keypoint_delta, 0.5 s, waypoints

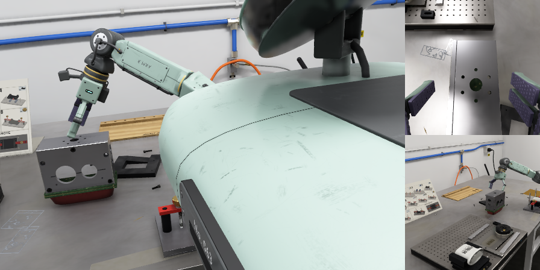R -366 304 927, -49 87 -11, -21 0 98, 111. Base. Camera 516, -2 35 94, 100 6 0

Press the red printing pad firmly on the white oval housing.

R494565503500501499500501499 B500500500
